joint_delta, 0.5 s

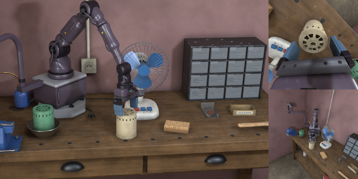R joints 2 39 -1 105 1 31 -3, 425 -16 126, 9 0 -100, 0 -100 0, 94. Camera 1542 -1402 923, -57 73 -37, 79 62 1

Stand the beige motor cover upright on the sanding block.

R501555502494501451499500
